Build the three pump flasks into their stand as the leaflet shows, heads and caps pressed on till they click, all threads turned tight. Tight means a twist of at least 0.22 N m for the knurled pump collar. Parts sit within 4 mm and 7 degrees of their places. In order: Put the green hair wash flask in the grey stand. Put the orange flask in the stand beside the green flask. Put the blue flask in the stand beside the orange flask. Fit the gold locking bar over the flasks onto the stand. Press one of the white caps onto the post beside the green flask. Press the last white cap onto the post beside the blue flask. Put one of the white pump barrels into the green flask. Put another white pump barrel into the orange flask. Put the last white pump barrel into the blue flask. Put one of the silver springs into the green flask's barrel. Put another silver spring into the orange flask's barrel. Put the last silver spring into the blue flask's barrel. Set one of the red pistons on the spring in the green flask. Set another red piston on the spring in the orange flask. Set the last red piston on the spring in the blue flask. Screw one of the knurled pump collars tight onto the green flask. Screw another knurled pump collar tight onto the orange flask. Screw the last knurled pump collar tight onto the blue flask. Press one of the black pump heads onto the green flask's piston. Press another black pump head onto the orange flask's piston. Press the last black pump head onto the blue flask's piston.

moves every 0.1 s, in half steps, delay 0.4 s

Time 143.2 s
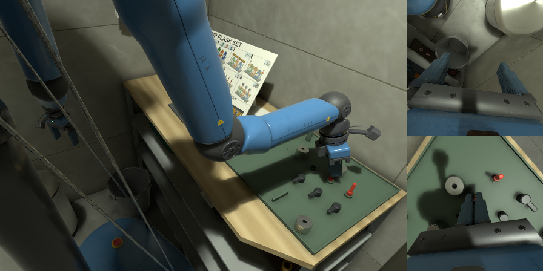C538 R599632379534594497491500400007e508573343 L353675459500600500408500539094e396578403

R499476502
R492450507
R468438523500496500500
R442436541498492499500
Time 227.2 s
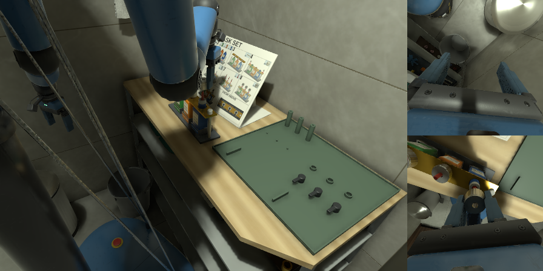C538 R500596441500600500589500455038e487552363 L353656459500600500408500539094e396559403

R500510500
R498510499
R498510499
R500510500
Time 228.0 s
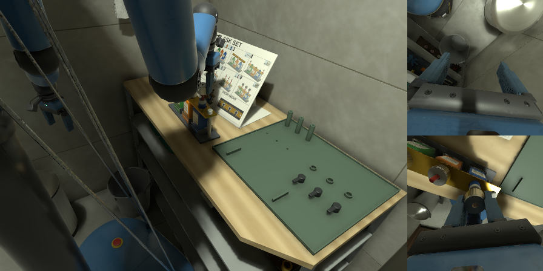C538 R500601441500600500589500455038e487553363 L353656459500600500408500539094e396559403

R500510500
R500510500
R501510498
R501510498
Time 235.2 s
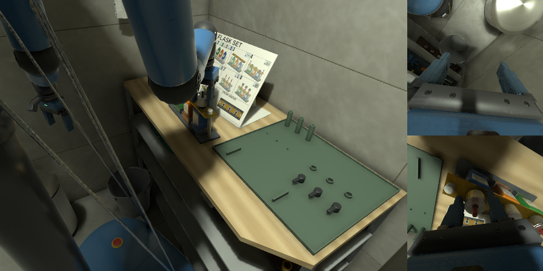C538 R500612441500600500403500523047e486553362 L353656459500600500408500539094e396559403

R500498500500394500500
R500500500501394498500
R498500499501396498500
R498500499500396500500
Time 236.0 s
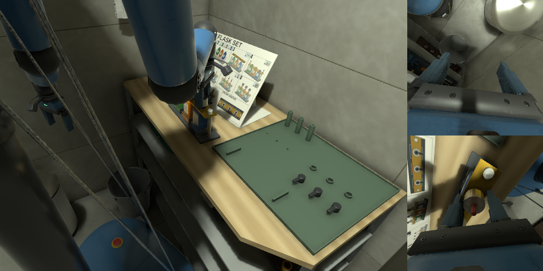C538 R499612441500600500482500402047e486553362 L353656459500600500408500539094e396559403

R500500500500394500500
R500500500500402500500
R500500500500440500500
R500500500500480500500
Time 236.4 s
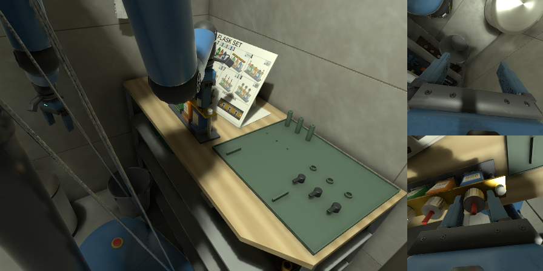C538 R499612440500600500560500420047e486553362 L353656459500600500408500539094e396559403

hold
hold
R500498500500500500482
hold
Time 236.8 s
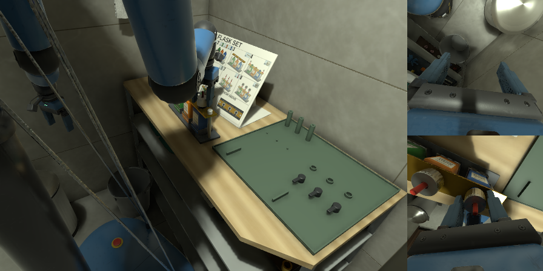C538 R499612440500600499590500456047e486553362 L353656459500600500408500539094e396559403

hold
hold
hold
hold
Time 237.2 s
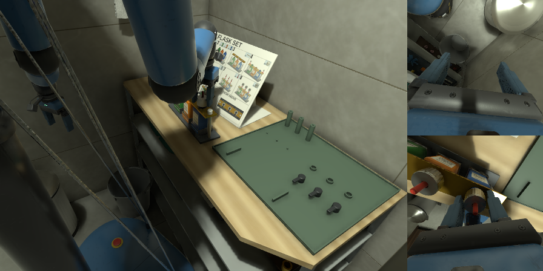C538 R500612441500600499590500456047e486553362 L353656459500600500408500539094e396559403

hold
hold
R500500500500546500500
R500500500500590500500
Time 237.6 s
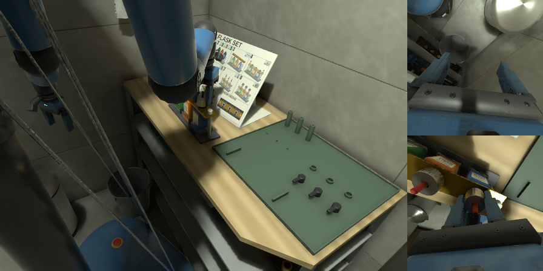C538 R500612441500600499590500456038e486553362 L353656459500600500408500539094e396559403

R500500500500604500500
R501500498500606500500
R501500498500606500500
R501500498498606499500
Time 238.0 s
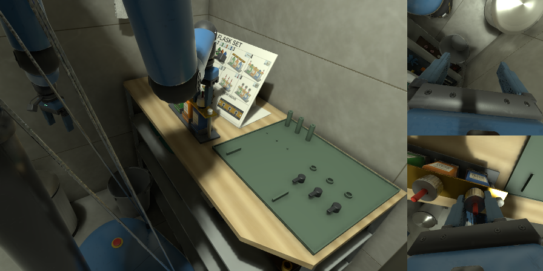C538 R499612441500600500570500429038e486553362 L353656459500600500408500539094e396559403

R501502498498606499500
R499502497498606499500
R499502497498606499500
R500502496497606501500
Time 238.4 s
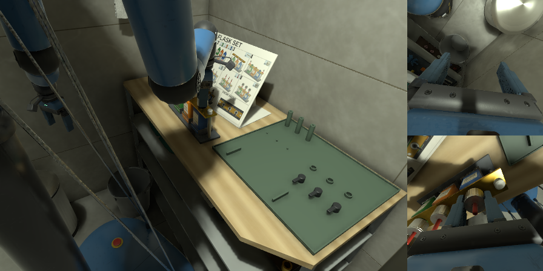C538 R499612441499600501496501400038e486553362 L353656459500600500408500539094e396559403

R500502496497606501500
R500502496497606501500
R500502496497606501500
R498502495497606501500
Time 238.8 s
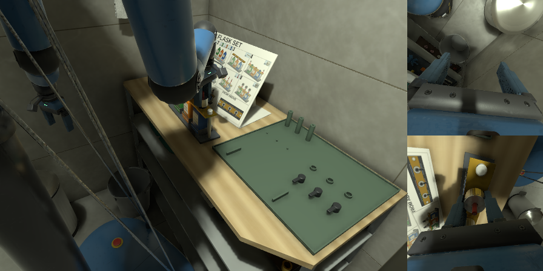C538 R500612441500600501425500434038e486553362 L353656459500600500408500539094e396559403

R498502496497606501500
R498502496497606501500
R498502496499606502500
R498502496499606502500
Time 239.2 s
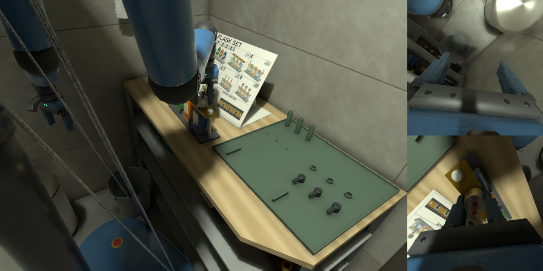C538 R500612441500600501400500510038e486553362 L353656459500600500408500539094e396559403

R498502496499604502500
R498502496499604502500
R498502496499606502500
R497502498499606502500
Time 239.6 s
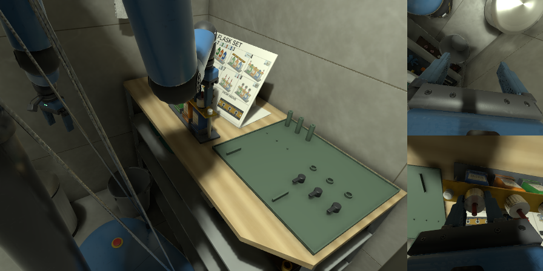C538 R500612441501600501439500579038e486553362 L353656459500600500408500539094e396559403

R497502498499606502500
R498502499499606502500
R498502499499606502500
R498502499499606502500
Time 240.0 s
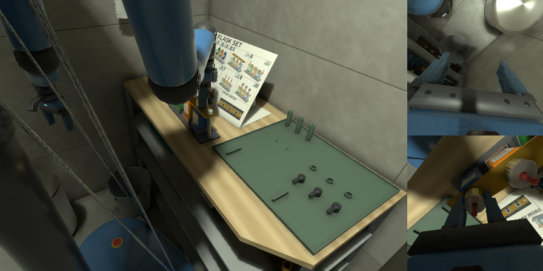C538 R500612441501600500515499599038e486553362 L353656459500600500408500539094e396559403

R498502499500606500500
R498502499500598500510
R498502499500560500500
R498502499499520502500
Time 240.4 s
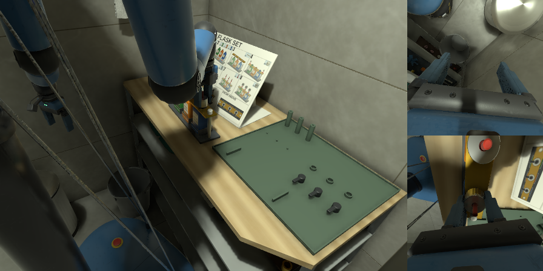C538 R500612441500600500583500556038e486553362 L353656459500600500408500539094e396559403

hold
R502498501500492500500
R500498500500454500500
R500498500500414500500
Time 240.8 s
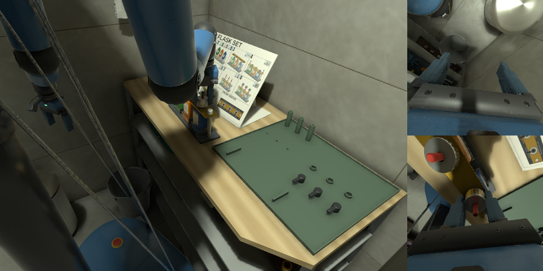C538 R499613440500600500599500513048e486553362 L353656459500600500408500539094e396559403

R500500500501398498500
R500500500501394498500
R500500500500394500500
R500498500500394500500
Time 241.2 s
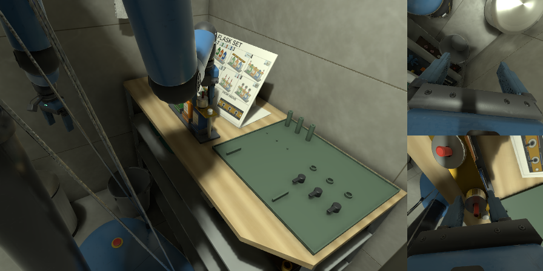C538 R500613441500600500589500545048e486553362 L353656459500600500408500539094e396559403

R500498500500394500500
R500500500500394500500
R500500500500394500500
R500500500500394500500
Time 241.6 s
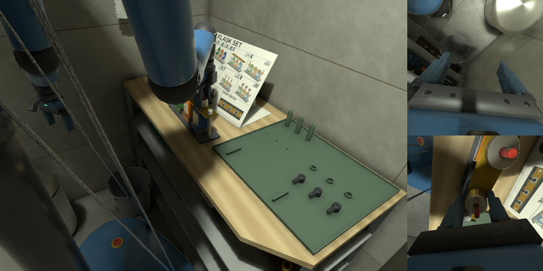C538 R500613441500600500528500596048e486553362 L353656459500600500408500539094e396559403

R500500500500394500500
R500500500500394500500
R500498500500396500500
R500498500500396500500
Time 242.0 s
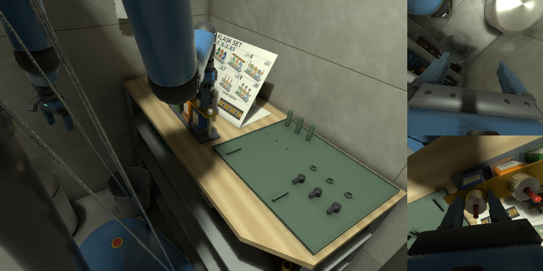C538 R499613441500600500449500586048e486553361 L353656459500600500408500539094e396559403

R500500500500394500500
R500500500501394498500
R500500500501394498500
R499500497500394500500
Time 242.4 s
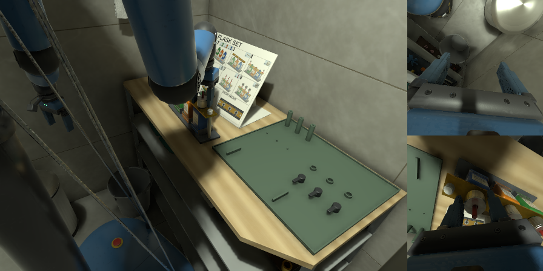C538 R499613441499600500403499523048e486553362 L353656459500600500408500539094e396559403

R500500500500394500500
R500500500500394500500
R500498500500394500500
R500498500501394498500
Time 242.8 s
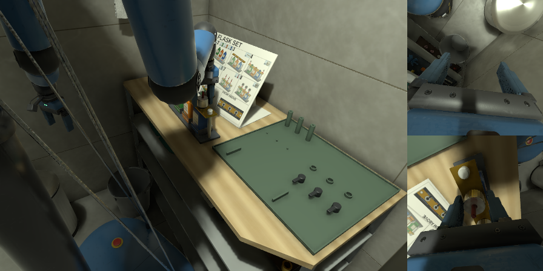C538 R499613440500600500417500444048e486553361 L353656459500600500408500539094e396559403

R500500500501394498500
R501500498500394500500
R500500500500394500500
R500500500500402500500
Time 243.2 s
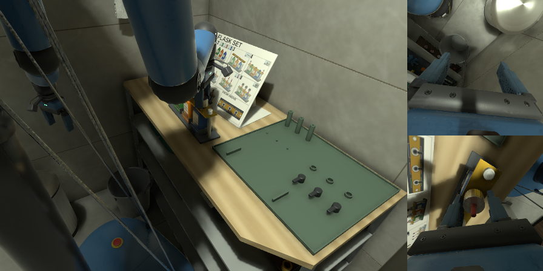C538 R500613441500600500484500401048e486553362 L353656459500600500408500539094e396559403

R500500500500440500500
R500498500500480500500
hold
R500500500500500500481
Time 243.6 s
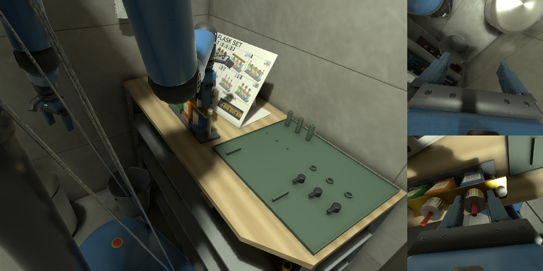C538 R499613441500600500559500419048e486553362 L353656459500600500408500539094e396559403

hold
hold
hold
hold
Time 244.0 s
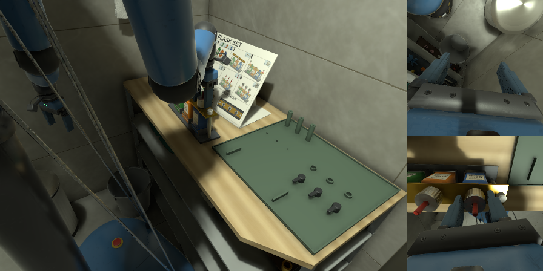C538 R500613441500600500566500425048e486553362 L353656459500600500408500539094e396559403

hold
hold
hold
hold
